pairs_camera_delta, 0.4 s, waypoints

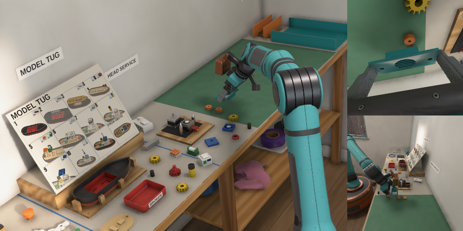R 218 -92 2065, -36 58 73, -60 46 -66, 103. Camera 1051, -12 -86 -49

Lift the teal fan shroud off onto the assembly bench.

position x=+65 y=+8 z=+51 rotation rx=+0.1 ry=+0.2 rz=+0.1 grip=-5
